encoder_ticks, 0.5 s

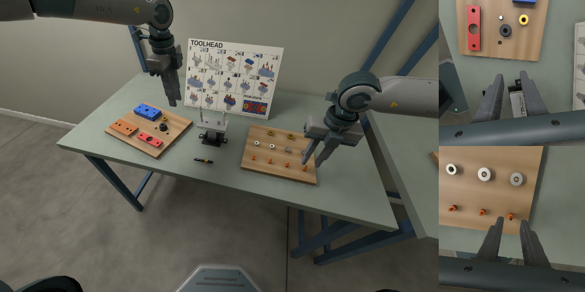R joints 101 58 -105 126 -89 82 -99, 485 -290 925, -1 0 -100, -24 -97 0, 30. L joints 118 27 -122 87 -63 74 -55, 666 178 1030, 0 0 -100, 97 -24 0, 30. Torso joints 678. Base. Head 2 49. Camera 133 1 1400, 65 2 -76, 3 -100 0
3195,2704,853,3480,1040,2979,924,30,3395,2356,659,3040,1331,2895,1425,30,678,0,0,2048,2069,2606

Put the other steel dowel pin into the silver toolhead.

3194,2704,853,3480,1039,2978,923,30,3343,2459,626,3010,1272,2875,1312,30,678,0,0,2048,2069,2606
